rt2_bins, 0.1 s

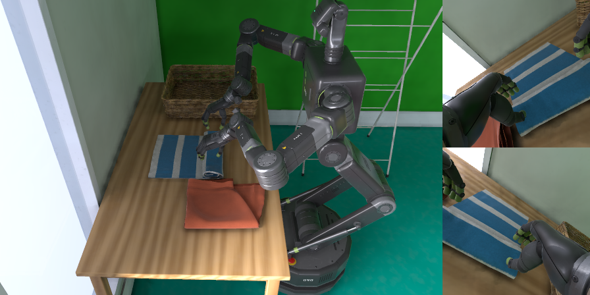R 458 -97 96, 7 14 -99, 100 3 8, 45, tips 15 17 125, 21 77 125, 4 77 125, -13 77 122, -27 79 109. L 467 98 95, 7 -14 -99, -100 4 -8, 46, tips 15 -16 124, 21 -77 125, 4 -77 125, -12 -78 121, -28 -80 110. Base. Camera 403 1298 1080, 1 -78 -62, -100 -2 0

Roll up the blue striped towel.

0 124 128 126 128 120 128 122 127 125 128 128 131 129 128 130 129 129 130 128 128 131 128 124 128 126 127 122 128 121 128 130 128 128 126 128 128 127 128 128 126 128 128 126 128 128 128 128
